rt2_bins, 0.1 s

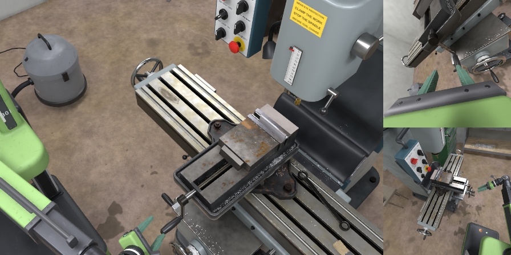R 579 328 921, -38 72 -58, 83 -1 -56, 54. Camera 995 102 2047, -45 40 -80, 65 76 1

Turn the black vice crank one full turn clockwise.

0 128 128 120 128 128 128 130
